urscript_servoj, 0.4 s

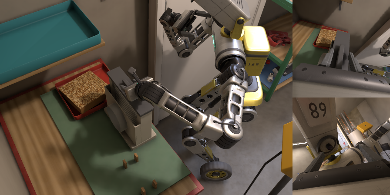R joints 31 -1 -19 129 -50 75 -4, 183 -4 355, -69 63 35, 55 77 -32, 110. L joints 117 80 -96 101 -52 62 -34, 474 290 279, 48 -66 -57, -81 -59 0, 46. Torso joints 318. Base. Camera 362 1078 1197, 3 -62 -78, -100 -5 0
servoj([0.5420, -0.0108, -0.3364, 2.2453, -0.8760, 1.3042, -0.0738]) # right
rq_move(0) # right
servoj([2.0387, 1.3967, -1.6750, 1.7644, -0.9116, 1.0785, -0.5919]) # left
rq_move(147) # left
set_torso([0.318])
set_base([0.000, 0.000, 0.0000])

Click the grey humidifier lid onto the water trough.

servoj([0.5406, -0.0104, -0.3364, 2.2453, -0.8757, 1.3050, -0.0747]) # right
servoj([2.1149, 1.3721, -1.6387, 1.8533, -1.1028, 1.0283, -0.2719]) # left
rq_move(56) # left
set_base([0.000, 0.000, -0.0002])
